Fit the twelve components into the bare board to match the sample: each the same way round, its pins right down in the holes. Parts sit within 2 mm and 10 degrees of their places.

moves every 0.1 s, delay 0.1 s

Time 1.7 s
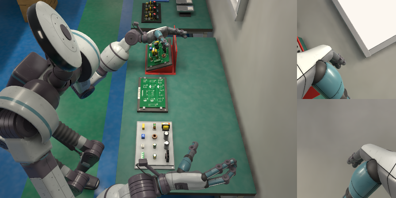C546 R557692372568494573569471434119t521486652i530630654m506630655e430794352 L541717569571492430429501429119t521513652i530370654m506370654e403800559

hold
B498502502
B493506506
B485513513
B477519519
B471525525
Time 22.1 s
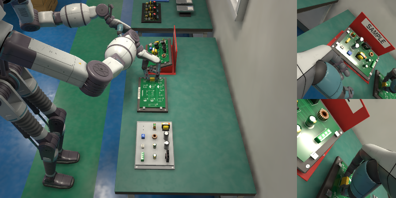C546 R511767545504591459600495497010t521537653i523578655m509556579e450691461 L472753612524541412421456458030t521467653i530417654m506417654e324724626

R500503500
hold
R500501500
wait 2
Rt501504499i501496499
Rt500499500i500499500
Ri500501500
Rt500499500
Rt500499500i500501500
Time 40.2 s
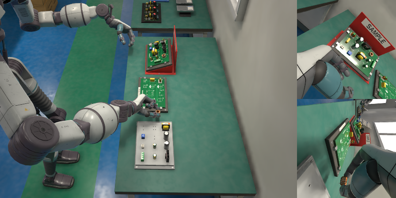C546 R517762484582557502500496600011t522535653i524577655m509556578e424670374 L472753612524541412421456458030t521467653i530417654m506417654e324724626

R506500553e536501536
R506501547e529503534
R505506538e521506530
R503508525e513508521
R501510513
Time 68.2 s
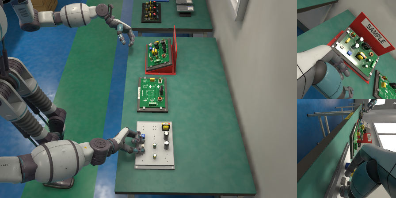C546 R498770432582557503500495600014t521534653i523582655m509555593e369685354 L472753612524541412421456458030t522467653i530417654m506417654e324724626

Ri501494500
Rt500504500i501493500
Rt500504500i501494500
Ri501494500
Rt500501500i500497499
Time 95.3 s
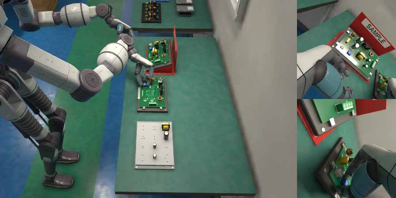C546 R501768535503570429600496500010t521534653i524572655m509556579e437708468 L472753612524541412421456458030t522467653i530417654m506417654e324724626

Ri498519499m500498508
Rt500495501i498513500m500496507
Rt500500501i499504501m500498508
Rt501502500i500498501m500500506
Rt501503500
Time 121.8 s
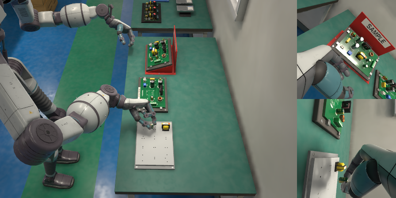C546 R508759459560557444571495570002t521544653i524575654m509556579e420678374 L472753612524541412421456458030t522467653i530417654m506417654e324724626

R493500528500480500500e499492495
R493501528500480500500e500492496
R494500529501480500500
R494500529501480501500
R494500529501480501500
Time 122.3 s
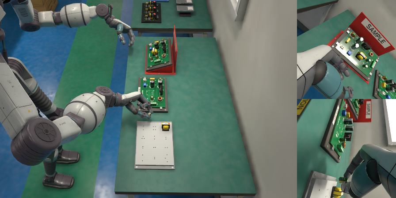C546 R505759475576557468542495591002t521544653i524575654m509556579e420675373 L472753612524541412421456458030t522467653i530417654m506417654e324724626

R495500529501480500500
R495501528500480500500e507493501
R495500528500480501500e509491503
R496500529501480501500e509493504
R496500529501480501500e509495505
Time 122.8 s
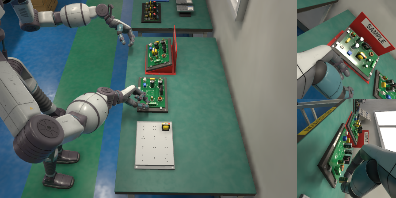C546 R503759491582557496508495600002t521544653i524575654m509556579e423672374 L472753612524541412421456458030t522467653i530417654m506417654e324724626

R495502527500481501500e509498506
R497500526500481500500e508500507
R498504524501483500500e506504508
R498508519501487501500e503510509
R499511512500492501500
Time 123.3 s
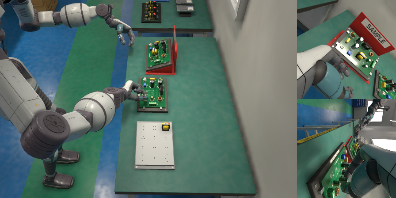C546 R501761505579557521478495597002t521544653i524575654m509556579e427673378 L472753612524541412421456458030t522467653i530417654m506417654e324724626

R499511506500496500500
R500508503
R499506501500499500500
hold
hold
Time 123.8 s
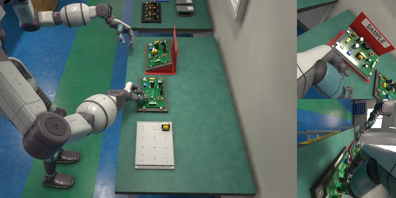C546 R500765507578557524474495596002t521544653i524575654m509556579e426677379 L472753612524541412421456458030t522467653i530417654m506417654e324724626

hold
R500501499502501501500
R501502498503502501500
R500503498
R500502499
R500502500501500500500
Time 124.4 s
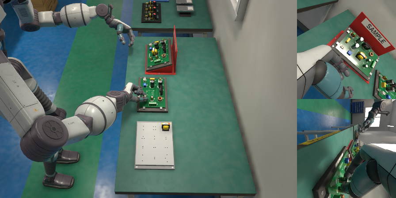C546 R500765507578557525475492597002t521544653i524575654m509556579e423680379 L472753612524541412421456458030t522467653i530417654m506417654e324724626

R500503500
R500503500
R500503500
hold
R500502500
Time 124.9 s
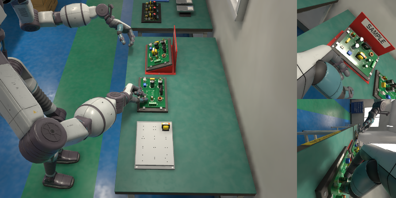C546 R500767506578557525475491597002t521544653i524575654m509556579e421683379 L472753612524541412421456458030t522467653i530417654m506417654e324724626

hold
hold
hold
Rt501503499i500497499
Rt501500500i500499500
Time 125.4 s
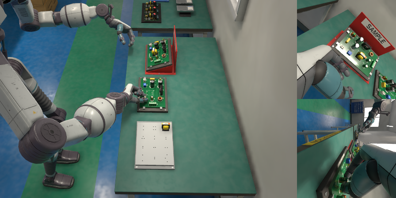C546 R500767506578557525475491597002t521544653i524575654m509556579e421683379 L472753612524541412421456458030t522467653i530417654m506417654e324724626

Rt500499500i500501500
Ri500501500
Rt500499500i500501500
Rt500499500i500501500
Rt500496500i499504500
Rt500497500
Rt500495500m500499503
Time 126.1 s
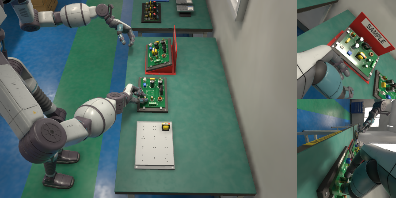C546 R500767506578557525475491597007t521540653i523579654m509556579e421683379 L472753612524541412421456458030t522467653i530417654m506417654e324724626

Rm500497505
R501498500t501497500m500499509
R501496500m500500505
R500493500m500500504
R500491500t500499500m500500503
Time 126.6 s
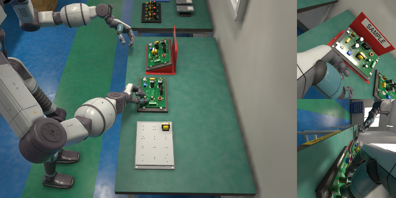C546 R501766507578557525475491597011t521536653i523581654m509554587e422682378 L472753612524541412421456458030t522467653i530417654m506417654e324724626

R500490500i500500501
R500493500m500500503
R500495500m500500503
hold
Rm500501502
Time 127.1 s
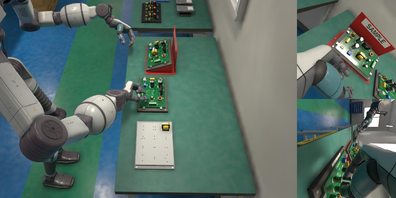C546 R500762507578557525475491597012t521535653i523581655m509553591e423678378 L472753612524541412421456458030t522467653i530417654m506417654e324724626

hold
Rm500501501
R502498497500500501500t500497500i500503499
R504495493500501502500t500493500i499507499
R509490485499502503500t500492501i499508500
R513488477498504504500t500494500
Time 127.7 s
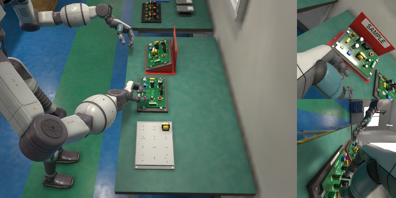C546 R502760503577559524477491597021t521530653i523587654m509554593e425674376 L472753612524541412421456458030t522467653i530417654m506417654e324724626

R520488468497505506500
R523493461497506508500t500499500
R526495456497507509500
R526498455497507510500
R527498456497507510500
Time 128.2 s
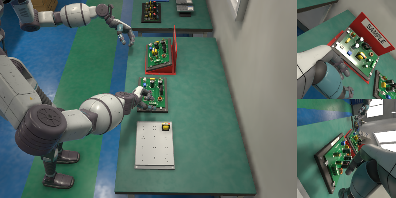C546 R514757483570570512489493599025t521527653i522589655m509554593e429656372 L472753612524541412421456458030t522467653i530417654m506417654e324724626

R527499455497507510500
R525499459498506509500
R522499465498505508500
R516504474498504506500
R511509484499503504500
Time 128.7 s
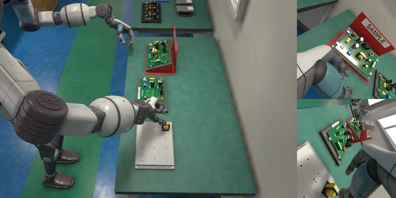C546 R525757463561579504500496600025t521527653i522589655m509554593e433643372 L472753612524541412421456458030t522467653i530417654m506417654e324724626

R504516492499502502500
R501517497
R500515500
R500513500
R500510500
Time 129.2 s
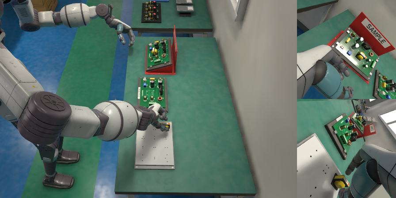C546 R526765460559581502501496600025t521527653i522589655m509554593e433649374 L472753612524541412421456458030t522467653i530417654m506417654e324724626

R500505500
R500502500
hold
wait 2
Rt500502500i500497500
Rt500506500i500494500
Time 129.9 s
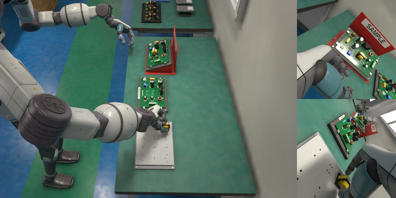C546 R526766460559581502502496600024t521527653i522589655m509554593e433650374 L472753612524541412421456458030t522467653i530417654m506417654e324724626

hold
Rt500505500i501494500
Rt500504500i501494500
Rt500501500i501494500
Rt500502499i500497499
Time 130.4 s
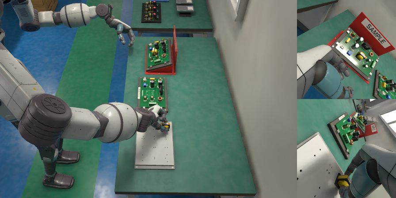C546 R526766460559581502502496600016t521532654i523581656m509554593e433650374 L472753612524541412421456458030t522467653i530417654m506417654e324724626

Rt501506498i501494498m500500497
R500499500t501509498i501492498m500499496
R500495500i501492498
R500489500m500500496
R500482501m500500496
R499478502500501500500t500509498m500500496
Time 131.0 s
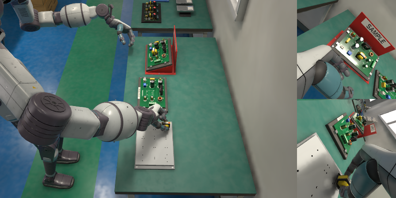C546 R527762460559580502502496600014t522533653i523580655m509554587e433647373 L472753612524541412421456458030t522467653i530417654m506417654e324724626

R498478506500504500500m500500496
R497481511500507501500
R495488518500511501500t501508498m500500496e513479511
R494494522500515500500e517484516
R493498526500517500500m500500497e519490520
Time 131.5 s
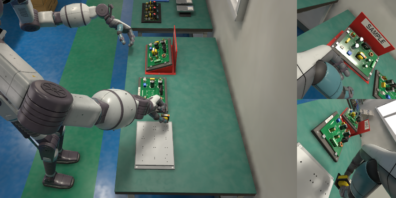C546 R525754467559581493517496598014t521533653i523581655m509554581e438636377 L472753612524541412421456458030t522467653i530417654m506417654e324724626

R492500526500518500500
R493499527500519500500m500501498e517504521
R492500527499519500500e515513520
R492500527499518500500e515516522
R492499527499518500500e516514526
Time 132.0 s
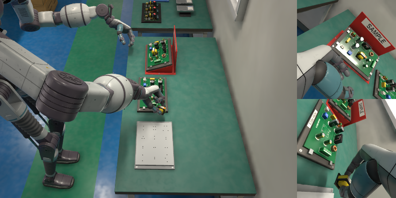C546 R521754480552581474549496587014t522533653i523581655m509555579e447639387 L472753612524541412421456458030t522467653i530417654m506417654e324724626

R493499528500519499500e517514530
R493501528500519499500e518516533
R493501528499518500500e517517535
R493500527499518500500e516517536
R494499527499519499500e515517538
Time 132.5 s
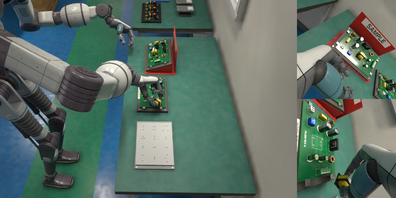C546 R517754493541581458575496566014t522533653i523581655m509555579e455647404 L472753612524541412421456458030t522467653i530417654m506417654e324724626

R493501527499519500500e514519540
R494500528500519500500e513518540
R494500527500519499500e511518541
R494501527499518499500e509519542
R494500527499518500500e507519542
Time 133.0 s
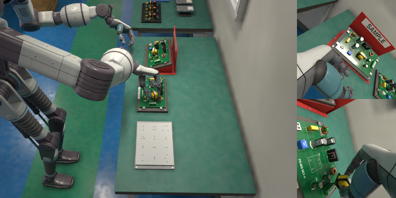C546 R513754506525581447593496537014t522533653i523581655m509555579e461656424 L472753612524541412421456458030t522467653i530417654m506417654e324724626

R494500527499519500500e505518542
R494501526499519500500e503519542
R495504525499517500500e501519540
R495509522500515500500e499520537
R496514516500512500500e497518530
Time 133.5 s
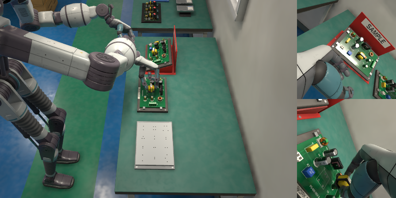C546 R509756518506581441600497506014t522533653i523581655m509555579e462666444 L472753612524541412421456458030t521467653i530417654m506417654e324724626

R497515511499508499500
R498514506499504499500
R499512503
R501506500
R500503500
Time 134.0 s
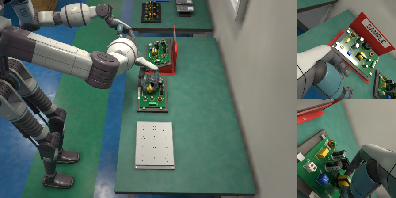C546 R508763521502580440600496498014t522533653i523581655m509555579e460671451 L472753612524541412421456458030t522467653i530417654m506417654e324724626

hold
hold
hold
R500501500501500501500
R500502499502499501500
hold
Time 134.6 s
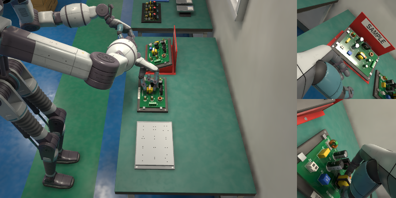C546 R508763521502581442600497499014t522533653i523581655m509555579e460672450 L472753612524541412421456458030t522467653i530417654m506417654e324724626

R499501499
R500502501500500501500
R500503501
R500503501
R500503500
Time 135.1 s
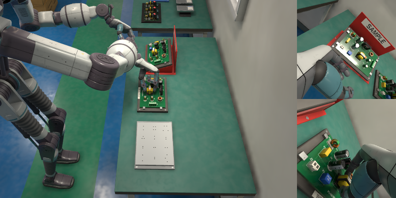C546 R508765521501581442600498499014t522533653i523581655m509555579e460672450 L472753612524541412421456458030t522467653i530417654m506417654e324724626

hold
R500501500
hold
hold
hold
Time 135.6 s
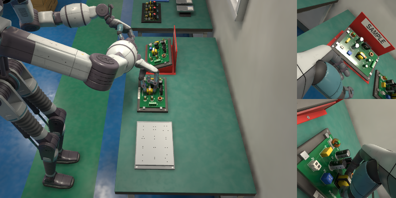C546 R508765521501581442600498499016t522532653i523582655m509555579e460673450 L472753612524541412421456458030t522467653i530417654m506417654e324724626

Rt500504499i500496499
Rt501500500i500500501
Rt500499500i500501500
hold
Rt500499500i500501499
Rt500499500
Rt500495500i499505500m500500501
Rt500494500i499506500m500499507
Rt500495500m500498509
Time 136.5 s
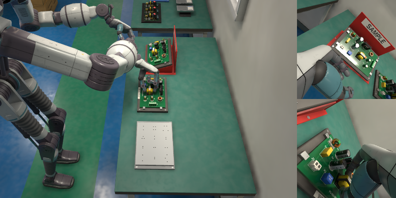C546 R508765521501581442600498499022t521528653i522587655m509555581e460673450 L472753612524541412421456458030t522467653i530417654m506417654e324724626

Rt500499500m500499509
Rm500501507
Rm500501505
R500497500
R500492500
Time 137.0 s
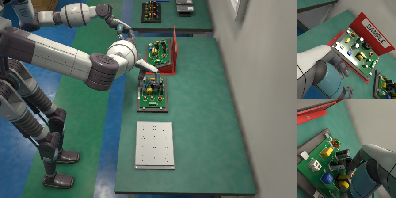C546 R508765521501581442600498499024t521527653i522589655m509554592e460673450 L472753612524541412421456458030t522467653i530417654m506417654e324724626

R500484500e504490497
R500475500e506485495
R500467499m499500501e507481492
R500463498500500500500e507479490
R500461495499497500500e506477487
